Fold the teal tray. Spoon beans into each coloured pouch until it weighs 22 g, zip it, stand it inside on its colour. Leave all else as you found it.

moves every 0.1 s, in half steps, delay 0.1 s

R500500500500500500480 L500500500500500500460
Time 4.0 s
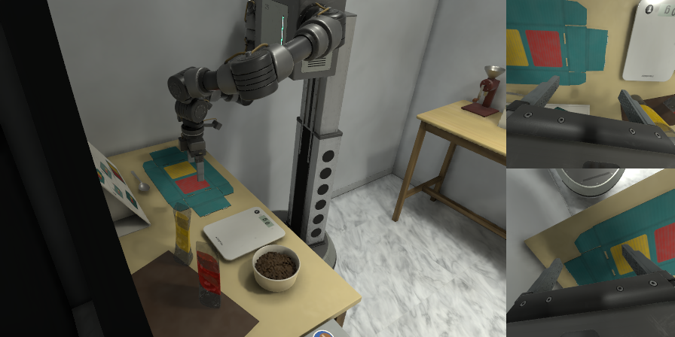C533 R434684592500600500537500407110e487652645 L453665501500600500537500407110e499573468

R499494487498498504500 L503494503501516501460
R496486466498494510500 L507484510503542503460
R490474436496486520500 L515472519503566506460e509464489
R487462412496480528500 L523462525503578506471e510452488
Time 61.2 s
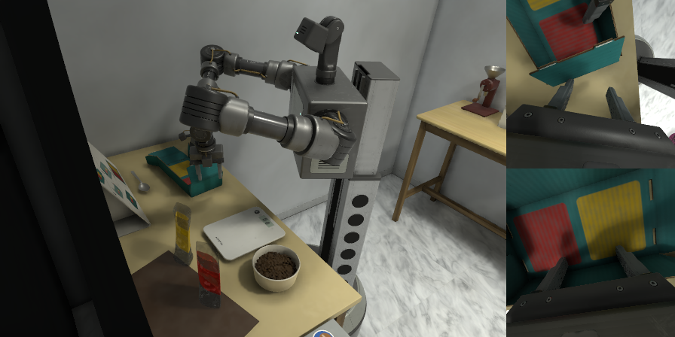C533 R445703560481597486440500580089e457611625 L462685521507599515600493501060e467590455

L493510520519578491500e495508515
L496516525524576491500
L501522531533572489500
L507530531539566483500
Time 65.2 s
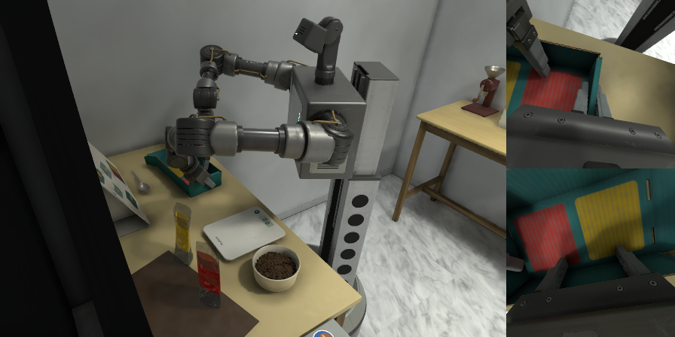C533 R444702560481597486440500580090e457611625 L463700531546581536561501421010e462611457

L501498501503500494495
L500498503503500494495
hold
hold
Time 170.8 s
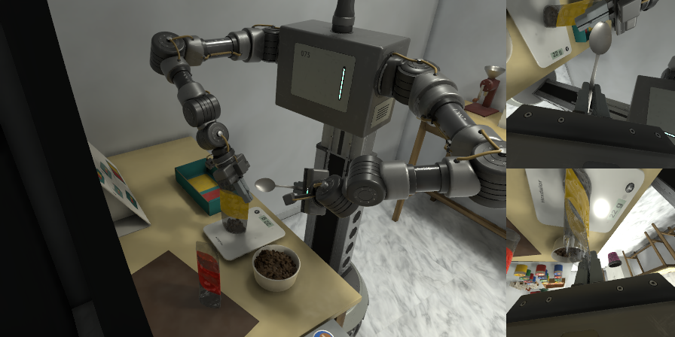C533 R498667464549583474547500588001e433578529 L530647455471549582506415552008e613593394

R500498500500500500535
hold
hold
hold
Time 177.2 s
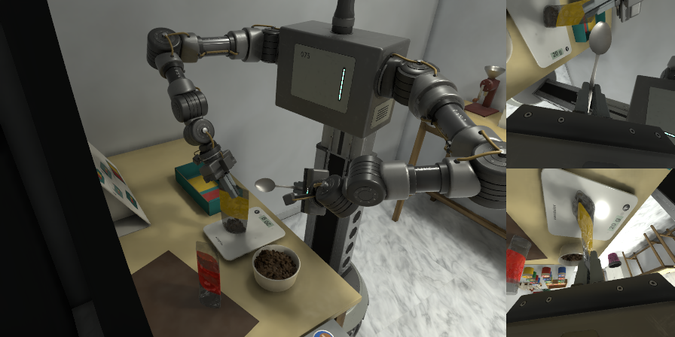C533 R487667470549583474547500588002e429577537 L530647455471549582506415552008e613594394

hold
hold
hold
hold
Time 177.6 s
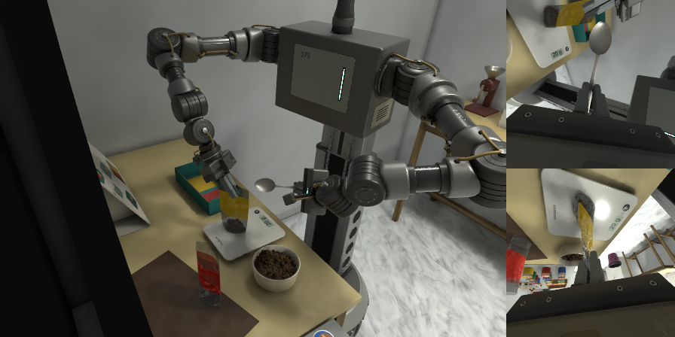C533 R487667470549583474547500588002e429577537 L530647455471549582506415552008e613594394

hold
hold
hold
hold
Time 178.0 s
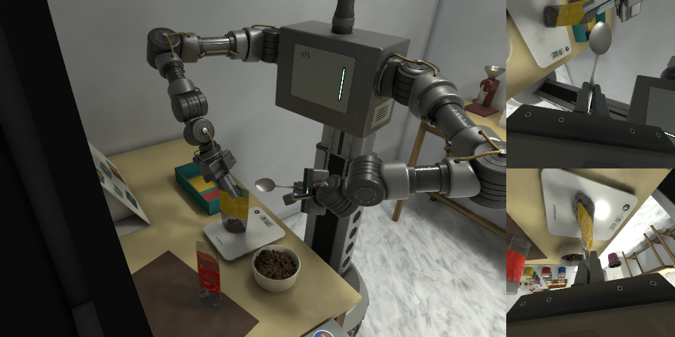C533 R487667470549583474547500588002e429577537 L530647455471549582506415552008e613594394

hold
hold
hold
hold
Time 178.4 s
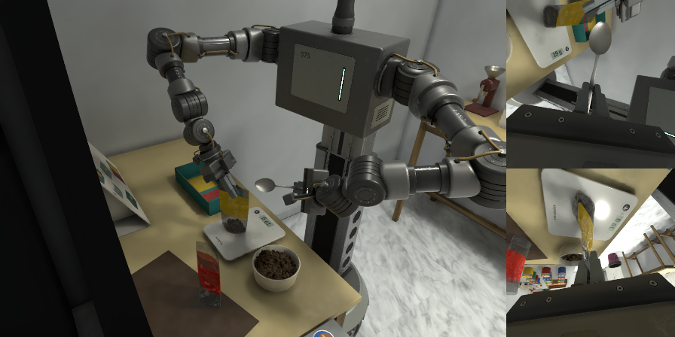C533 R487667470549583474547500588002e429577537 L530647455471549582506415552008e613594394

hold
hold
hold
hold
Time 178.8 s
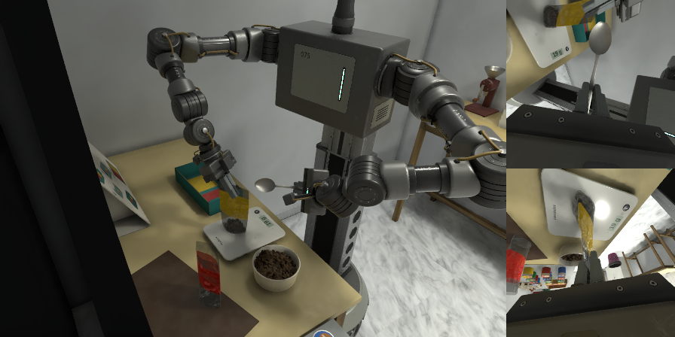C533 R487667470549583474547500588002e429577537 L530647455471549582506415552008e613594394

hold
hold
hold
hold
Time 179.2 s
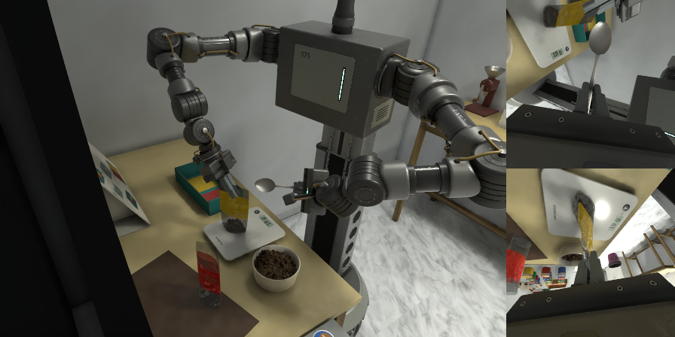C533 R487667470549583474547500588002e429577537 L530647455471549582506415552008e613594394

hold
hold
hold
hold
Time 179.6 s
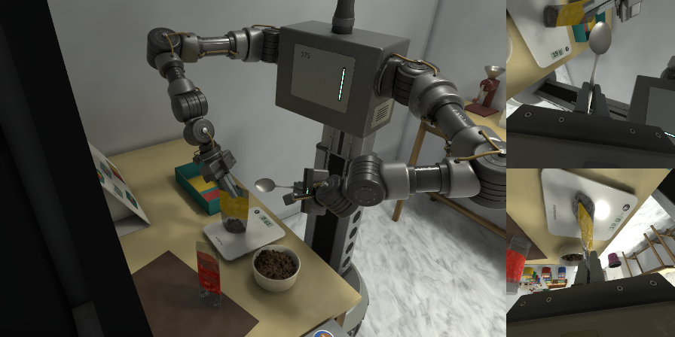C533 R487667470549583474547500588002e429577537 L530647455471549582506415552008e613594394

hold
hold
hold
hold
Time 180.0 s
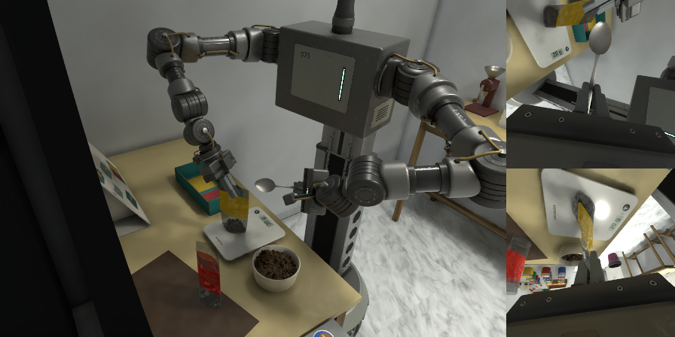C533 R487667470549583474547500588002e429577537 L530647455471549582506415552008e613594394

hold
hold
hold
hold
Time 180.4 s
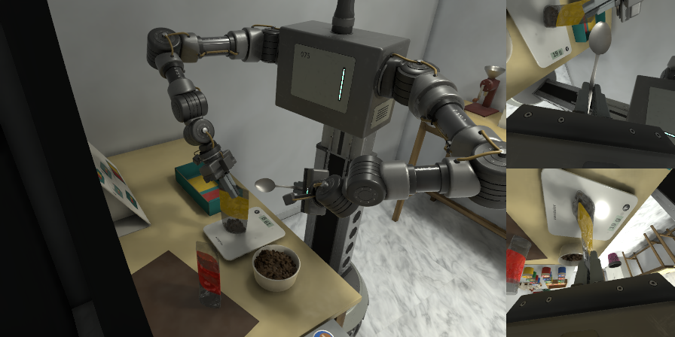C533 R487667470549583474547500588002e429577537 L530647455471549582506415552008e613594394

hold
hold
hold
hold
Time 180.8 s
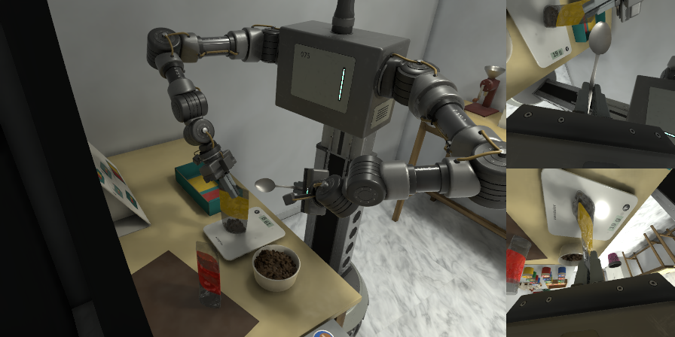C533 R487667470549583474547500588002e429577537 L530647455471549582506415552008e613594394

hold
R501490501
R501478501
R500462500e498472507
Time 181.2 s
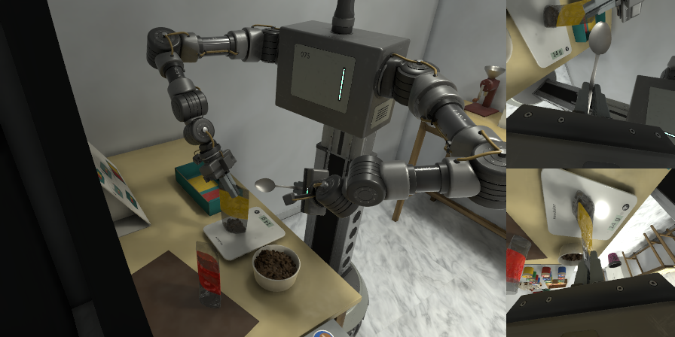C533 R488666470549583474547500588002e429577537 L530647455471549582506415552008e613594394

R499452501e498462510
R499450501e501460507
R497454506500498500500
R494466517500490500500
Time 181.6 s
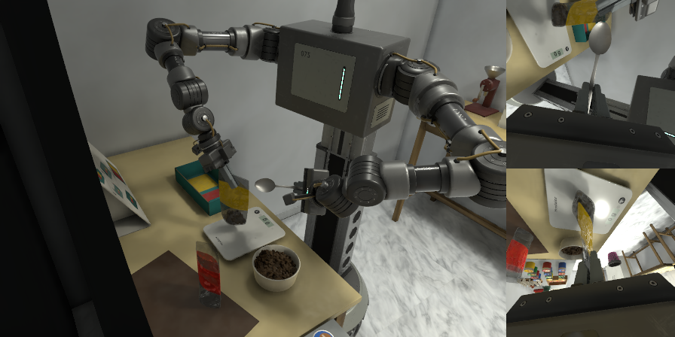C533 R487657470549583474547500588002e429571539 L530647455471549582506415552008e613593394

R487478531500484500500
R481484547501476499500
R473484560501470499500
R467482573500462500500
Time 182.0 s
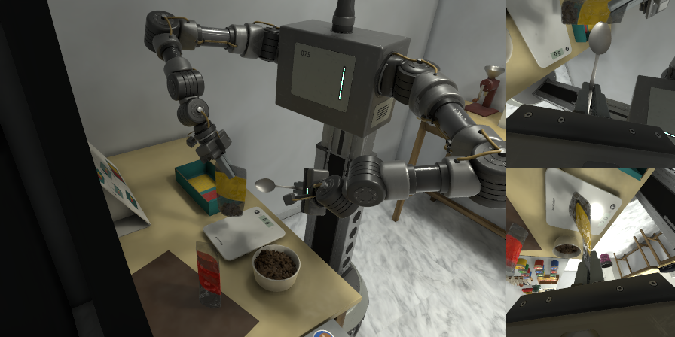C533 R484652477552583480536500593002e427566543 L530647455471549582506415552008e613593394

R461482584500458500500e494466541
R459482589500456500500e498460537
R457484590500456500500e497472538
R457486590500456500500e495484537
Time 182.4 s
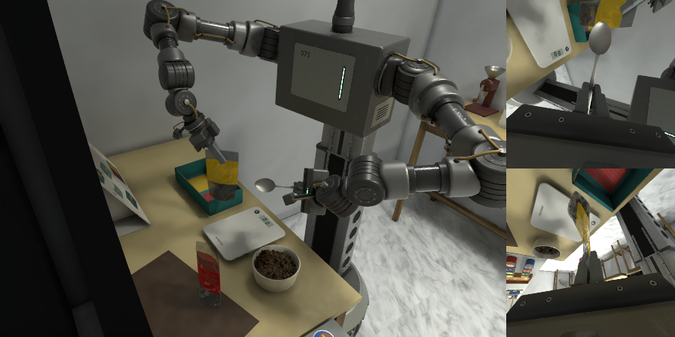C533 R477649493556583495508500600002e426560551 L530647455471549582506415552008e613593394

R456488591501456499500e494492535
R456490591503456500500e493494534
R453492591501456501500e493498534
R453494591501456501500e493502531
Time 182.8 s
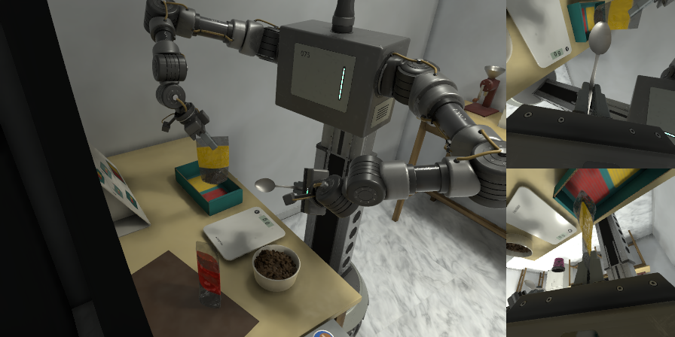C533 R468647511555583511479500598002e424557560 L530647455471549582506415552008e613593394

R453498591500456500500e496500525
R455500587500456500500
R455502581501460501500
R461502570501466501500
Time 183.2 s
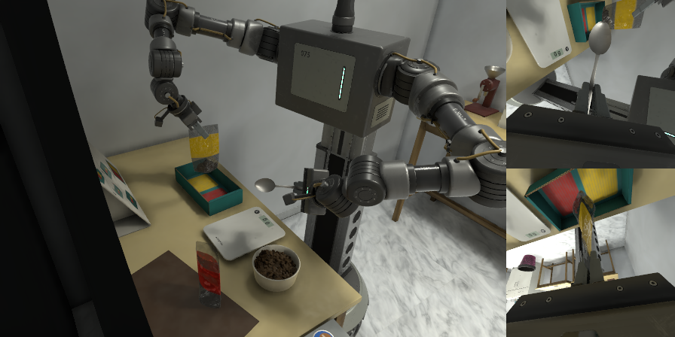C533 R459646528550583526452501588002e423557566 L530647455471549582506415552008e613593394

R469502558501470501500
R477502543501478501500
R483502529501484501500
R491502514
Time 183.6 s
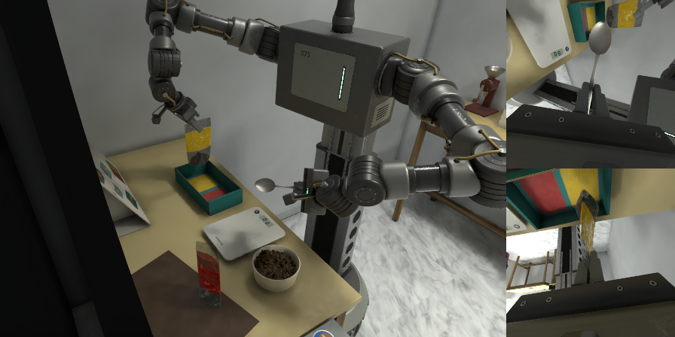C533 R453646539544583535437500578002e424554568 L530647455471549582506415552008e613593394

hold
R500500500
hold
hold
